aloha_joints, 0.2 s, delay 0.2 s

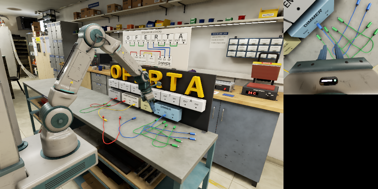R joints 9 24 -2 109 -17 29 40, 585 -138 983, 29 -21 -93, -60 -80 -1, 25. Torso joints 519. Base. Camera -177 -680 1363, 73 61 -29, 65 -76 2
[0.163, 0.413, -0.037, 1.909, -0.293, 0.500, 0.691, 0.23, 0.519, 0.000, 0.000, 0.000]

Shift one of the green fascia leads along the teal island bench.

[-0.084, 0.315, -0.248, 2.080, -0.325, 0.607, 1.265, 0.23, 0.519, 0.000, 0.000, -0.001]
